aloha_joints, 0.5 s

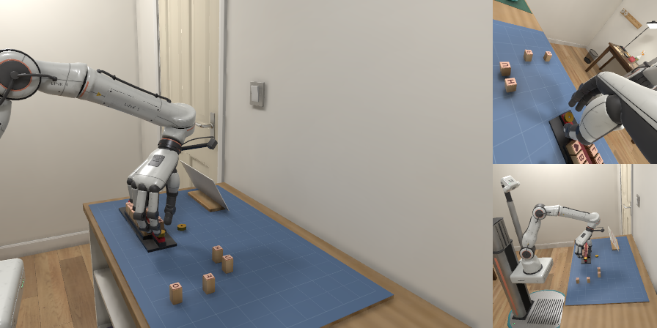R joints -13 23 90 -61 125 109, 529 23 78, 0 0 -100, -74 -67 0, 42, tips 21 35 177, 34 98 178, 9 98 178, -14 57 93, -30 55 84. Torso joints 359. Base. Camera 344 -891 489, 41 87 -26, 91 -42 3
[-0.228, 0.396, 1.568, -1.071, 2.181, 1.905, 0.31, 0.021, 0.035, 0.177, 0.034, 0.098, 0.178, 0.009, 0.098, 0.178, -0.014, 0.057, 0.093, -0.030, 0.055, 0.084, 0.359, 0.000, 0.000, 0.000]

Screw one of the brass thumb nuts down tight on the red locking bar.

[-0.227, 0.409, 1.591, -1.032, 2.125, 1.953, 0.03, 0.021, 0.049, 0.176, 0.034, 0.083, 0.178, 0.009, 0.084, 0.178, -0.014, 0.057, 0.094, -0.030, 0.055, 0.084, 0.359, 0.000, 0.000, 0.000]
